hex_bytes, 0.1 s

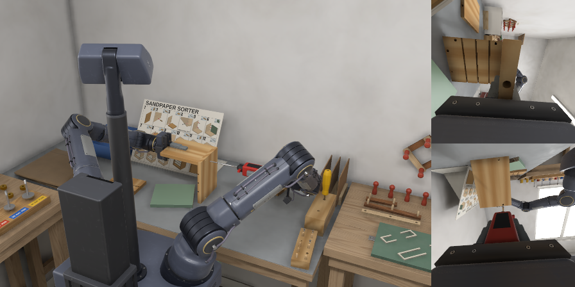R 138 836 1501, -90 1 43, -43 0 -90, 42. L -128 834 1663, 90 2 -44, 2 -100 -1, 15. Base. Camera 1019, 0 43 90, 100 0 0

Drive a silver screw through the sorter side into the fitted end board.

803802812800800800B617FC7F97F37F38047FCFFF800800800
